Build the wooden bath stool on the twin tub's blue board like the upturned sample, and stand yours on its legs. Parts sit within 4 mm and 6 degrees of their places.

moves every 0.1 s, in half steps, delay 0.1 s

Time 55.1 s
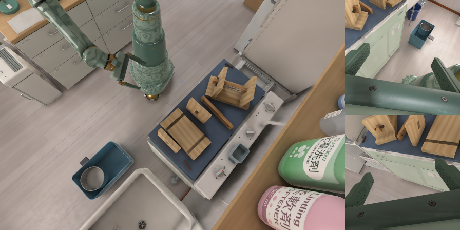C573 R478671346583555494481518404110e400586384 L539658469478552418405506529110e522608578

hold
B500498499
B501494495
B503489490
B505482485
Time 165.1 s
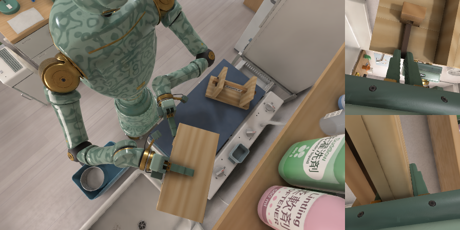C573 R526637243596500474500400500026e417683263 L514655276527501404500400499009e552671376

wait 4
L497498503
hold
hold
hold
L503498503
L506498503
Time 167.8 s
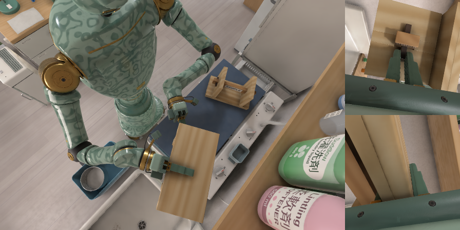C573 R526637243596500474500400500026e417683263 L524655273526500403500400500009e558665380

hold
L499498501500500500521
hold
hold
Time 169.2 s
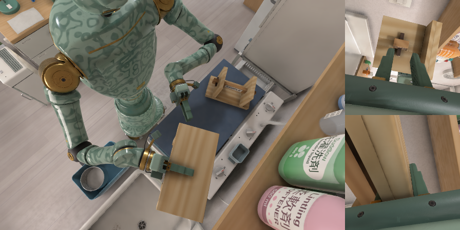C573 R526637243596500474500400500026e417683263 L529654293531500405500400500030e562667394

R521528543 L602482546499472499500e517480559
R530544562501498499500 L602482548500474500500e516480557
R535552572501496499500 L598480553500474500500e513478557
R537556579 L595480556500472500500e510476558
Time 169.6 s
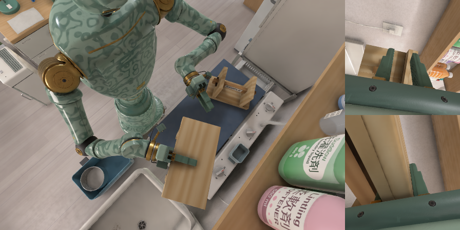C573 R531645252597500474500400500026e421689269 L551650303548500412500400500030e566663407

R535554577501496499500 L589480559499474499500e506476556
R535556577501496499500 L585482561499474499500e506478556
R535558575500496500500 L580482558500476500500
R533562568500496500500 L565484548500480500500
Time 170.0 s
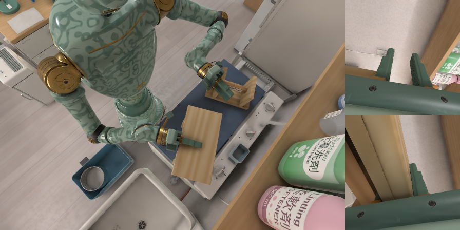C573 R539658268597499476499400500026e426698284 L570647315564500423500400500030e568658420

R527566559501496499500 L544488537500486500500
R521574548 L524494521500492500500
R516578539e487514542
R511578526500498500500e483510531
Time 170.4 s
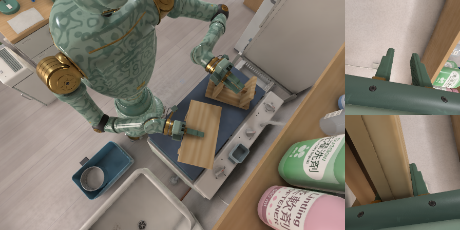C573 R545673279597499477499400500026e427704298 L578645321570500429500400500030e567654427

R507578517
R502568510 L497498500
R499554507
R497526503
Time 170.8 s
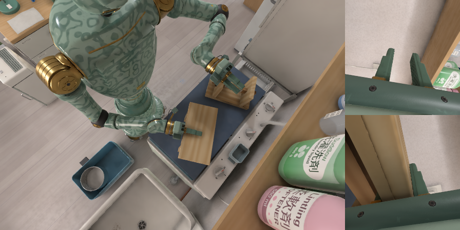C573 R547689283598499478499400500026e423706305 L578645321570500429500400500030e567654427

R497506500
hold
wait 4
R499494499
hold
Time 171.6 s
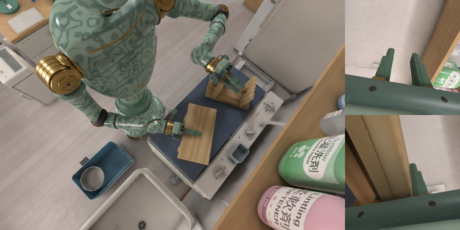C573 R546692283598500478500400500026e423706306 L578645321570500429500400500030e567654427

hold
hold
R500508503
R500520503500500500500
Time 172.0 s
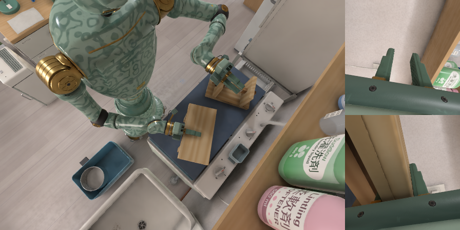C573 R546692282598499478499400500026e423706306 L578645321570500429500400500030e567654427

R500524503
R499518501
R500512500
R500506500
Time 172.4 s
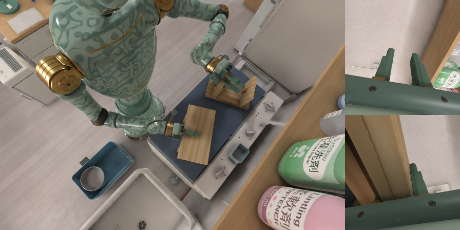C573 R547697283598500478500400500026e422707307 L578645321570500429500400500030e567654427

R500500500
hold
hold
R499498501500500500524
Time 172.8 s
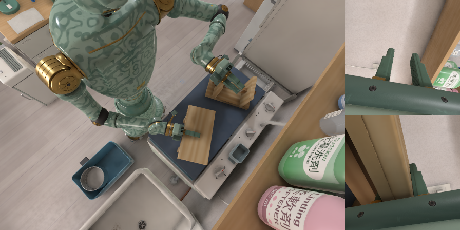C573 R547698282598500478500400500026e422707307 L578645321570500429500400500030e567654427

hold
hold
hold
R494502500
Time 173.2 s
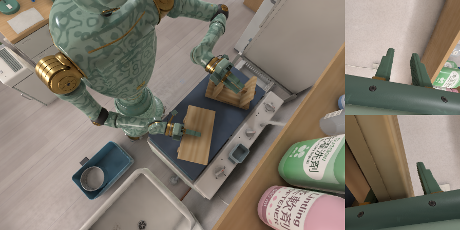C573 R547698283598500478500400500050e423707307 L578645321570500429500400500030e567654427

R473500506
R447500511
R427500515
R416498519
